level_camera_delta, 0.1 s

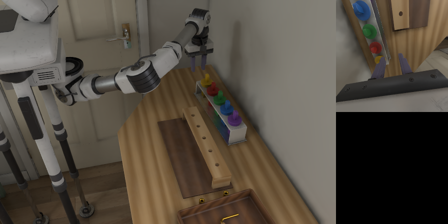R 124 714 1161, 1 100 0, -95 1 -32, 36. Camera 943, -1 64 77, 100 1 0

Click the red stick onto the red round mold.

R467495491500500501500
